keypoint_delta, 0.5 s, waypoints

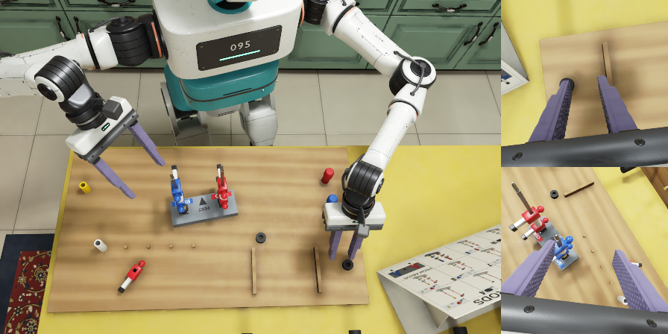R -188 793 351, 42 86 -30, -58 -1 -82, 82. L 274 994 241, 1 93 -37, -100 0 -4, 38. Base. Camera 1103, 4 90 43, 100 -5 0

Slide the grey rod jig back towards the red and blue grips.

R454645471508468600620470536 L500501500 B500500500
